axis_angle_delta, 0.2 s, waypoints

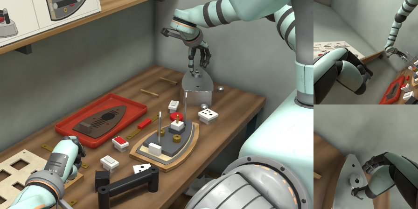R 576 -536 83, 0 0 -100, -14 -99 0, 48, tips 13 9 104, 20 69 106, 5 70 105. L 450 131 166, 33 -78 -53, -20 49 -85, 0, tips 18 -37 67, 15 -39 104, 5 -37 62. Base. Camera -43 596 650, 50 -72 -49, -82 -58 3

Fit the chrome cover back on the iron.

right position: 0.0 0.0 -1.1; gripper: 4.8; thumb: 0.0 0.0 0.0; index: 0.0 0.0 0.0; middle: 0.0 0.0 0.0
left position: 0.0 0.0 0.0; thumb: 0.0 0.0 0.0; index: 0.0 -0.1 0.1; middle: 0.0 0.0 0.0
base: 0.0 0.0 0.0
